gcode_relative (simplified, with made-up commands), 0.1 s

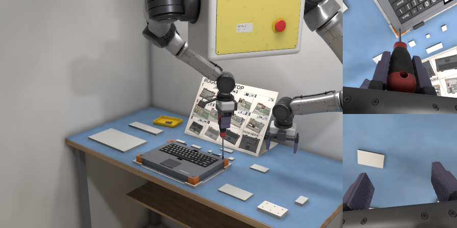R 172 -282 120, 14 -11 -98, -62 -79 0, 94. L 303 -89 197, 0 1 -100, 98 -18 0, 31. Base. Camera -1161 608 829, 89 -29 -34, -31 -95 -1

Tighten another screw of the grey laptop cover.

T2 G91 G1 X0.5 Y0.9 Z4.0 A-0.2 B-0.4 C4.0 S22.2
